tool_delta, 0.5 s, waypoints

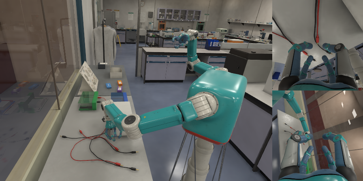R 285 162 1177, -66 21 -72, -74 -32 59, 39, tips 0 -27 123, 26 0 123, 0 26 123, -26 0 123. L -103 724 862, 22 95 -22, 3 21 98, 40, tips 0 27 123, 26 0 123, 0 -27 123, -27 0 123. Base. Camera 813, 2 41 91, 100 -5 0

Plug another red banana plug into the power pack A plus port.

R500500500500500500501t500500500i501500500m500501500r499500500 L515514569500501503501t500500500i501500500m500500500r500500500 B500500500
